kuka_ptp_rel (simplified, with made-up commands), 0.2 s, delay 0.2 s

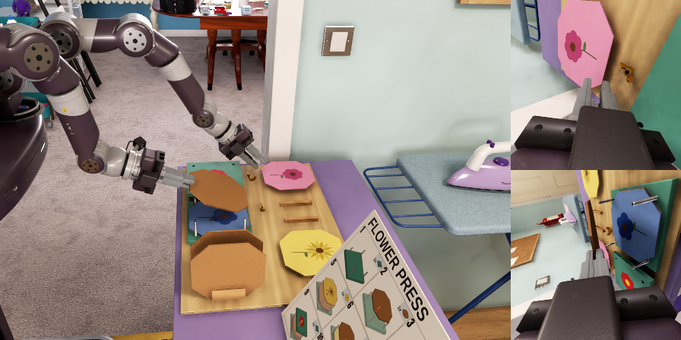R joints -45 20 70 78 47 -60 80, 484 37 138, 93 4 -37, -37 -2 -93, 3. L joints 8 63 16 72 -17 -15 -78, 678 264 51, 69 3 -72, -72 -3 -69, 17. Torso joints 800. Base. Camera 539 -850 739, 10 84 -54, 99 -9 4

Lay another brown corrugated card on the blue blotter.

R: PTP_REL {A1 0.16, A2 1.34, A3 0.14, A4 -1.08, A5 -0.33, A6 -0.24, A7 0.36}
R: GRIP(0.0)
L: PTP_REL {A1 0.01, A2 0.06, A3 -0.04, A4 -0.05, A5 -0.07, A6 0.05, A7 0.07}
